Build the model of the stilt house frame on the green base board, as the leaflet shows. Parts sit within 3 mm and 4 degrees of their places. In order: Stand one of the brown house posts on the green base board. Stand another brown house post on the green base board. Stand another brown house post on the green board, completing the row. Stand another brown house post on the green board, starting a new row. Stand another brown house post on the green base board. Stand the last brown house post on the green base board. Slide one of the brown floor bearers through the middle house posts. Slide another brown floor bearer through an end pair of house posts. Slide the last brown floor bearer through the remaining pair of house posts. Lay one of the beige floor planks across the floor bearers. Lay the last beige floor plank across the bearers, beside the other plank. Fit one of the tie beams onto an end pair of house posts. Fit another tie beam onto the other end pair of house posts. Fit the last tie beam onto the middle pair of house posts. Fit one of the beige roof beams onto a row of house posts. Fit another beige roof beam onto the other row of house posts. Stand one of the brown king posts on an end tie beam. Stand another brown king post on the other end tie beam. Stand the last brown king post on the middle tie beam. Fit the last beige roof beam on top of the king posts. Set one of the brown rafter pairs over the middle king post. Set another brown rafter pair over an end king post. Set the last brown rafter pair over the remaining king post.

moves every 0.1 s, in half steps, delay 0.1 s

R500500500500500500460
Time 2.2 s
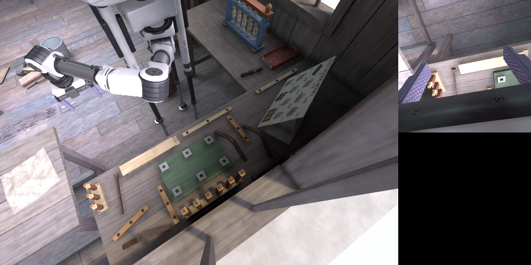C563 R373653371500600500585500552110e460609354

R512502492500500500460
R532506481500500500460
R559510465
R581514452500500500460
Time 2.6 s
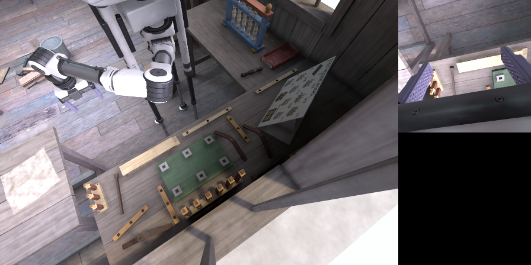C563 R379654367499600500585501552089e466611354

R593516444500500500460
R597516442500500500470
R597516442e595518532
R597518440e595492546
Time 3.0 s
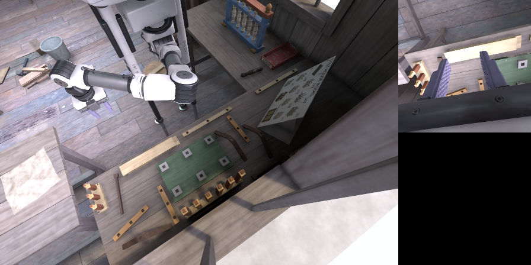C563 R399657356499600500585501552044e487618359

R597518440500500498500e587494548
R599516440e577512543
R597516440e569526539
R597516440e561518541
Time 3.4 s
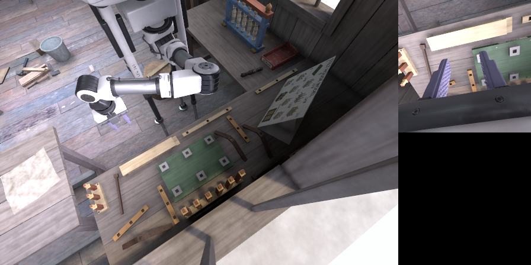C563 R421661342499600500585501552044e504619368

R597516440e557494549
R599516442e551492549
R599516440e543504541
R597518440e537518533
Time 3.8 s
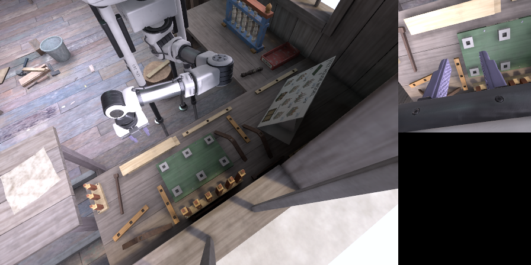C563 R439664331499600500585500552044e515620377

R597516440e531520529
R597516442e526518524
R597516440e522518520
R597516440e516516514
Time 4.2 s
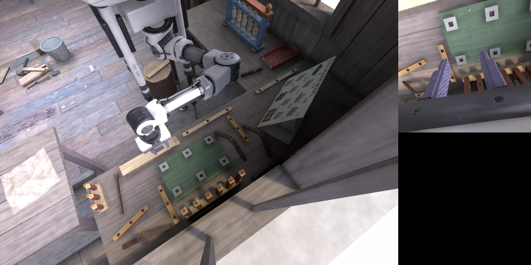C563 R459668319499600500585500552044e521624383

R597516440e512512512
R599514440498500498500e508510508
R599514440e502510500
R599514440e498506496
